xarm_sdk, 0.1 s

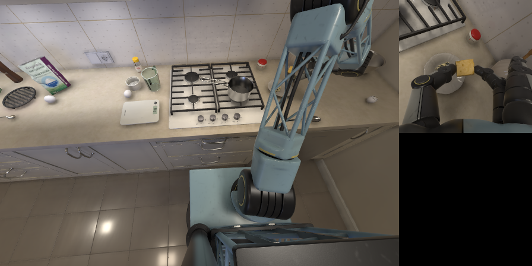R 708 -379 147, 71 26 -65, 65 -60 46, 38, tips 0 -32 176, 30 106 172, 0 29 179, -30 95 176. Base. Camera 6 199 713, 49 -2 -87, -5 -100 0
arm.set_servo_cartesian([707.8, -379.3, 147.2, 144.6, -36.8, 70.1])
arm.set_gripper_position(211)
arm.move_thumb(0.0, -32.2, 176.2)
arm.move_index(30.3, 105.5, 171.9)
arm.move_middle(0.0, 28.9, 178.9)
arm.move_ring(-30.3, 95.0, 176.3)
base.move(0.0, 0.0, 0.0)

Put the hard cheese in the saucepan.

arm.set_servo_cartesian([704.5, -364.0, 168.6, 139.2, -35.8, 62.2])
arm.set_gripper_position(127)
arm.move_thumb(0.0, -25.0, 174.4)
arm.move_index(30.3, 108.0, 170.7)
arm.move_middle(0.0, 15.9, 175.5)
arm.move_ring(-30.3, 94.3, 176.4)
base.move(0.1, 0.0, 0.0)
